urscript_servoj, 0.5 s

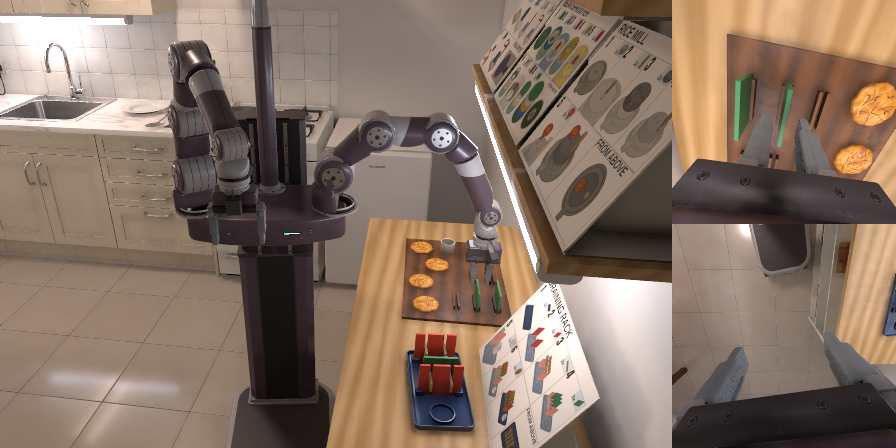R joints -27 7 5 114 0 54 27, 347 -38 389, 0 0 -100, 0 100 0, 94. L joints 84 44 33 75 0 27 86, 105 617 98, 0 0 -100, -18 -98 0, 30. Torso joints 832. Base. Camera 1459 144 998, -89 3 -46, 4 100 0
servoj([-0.4796, 0.1170, 0.0788, 1.9961, 0.0005, 0.9507, 0.4791]) # right
rq_move(0) # right
servoj([1.4662, 0.7746, 0.5828, 1.3119, -0.0025, 0.4668, 1.4961]) # left
rq_move(174) # left
set_torso([0.832])
set_base([0.000, 0.000, 0.0000])

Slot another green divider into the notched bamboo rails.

servoj([-0.4787, 0.1165, 0.0790, 1.9967, 0.0007, 0.9503, 0.4782]) # right
servoj([1.4664, 0.8525, 0.5865, 1.2613, -0.0033, 0.4354, 1.4965]) # left
set_base([0.000, 0.000, -0.0004])
